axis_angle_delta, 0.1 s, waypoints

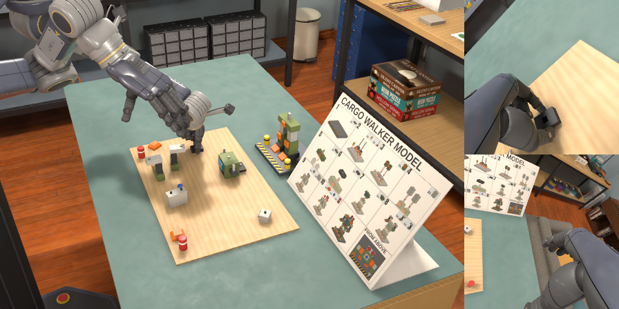R 483 -61 411, 0 0 -100, 100 0 0, 96, tips 15 -12 123, 21 106 124, 4 106 125, -13 107 122, -28 104 102. L 398 405 22, 0 0 -100, 48 -88 0, 12, tips 15 -28 125, 15 -65 126, 7 -43 74, -10 -40 66, -21 -39 60. Base. Camera 827 -809 914, -20 78 -59, 97 25 -1

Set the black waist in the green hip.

right position: 0.0 0.0 -0.1; rotation: 0.69 -0.72 -0.03 0.1
left position: 0.0 -0.1 -0.1; rotation: -0.22 0.53 -0.82 0.6; gripper: 0.0; thumb: 0.1 -1.2 -0.4; index: 0.2 1.2 -0.4; middle: 0.0 0.0 -0.3; ring: 0.0 0.0 -0.3; little: 0.0 0.0 -0.3
base: 0.0 0.0 0.0
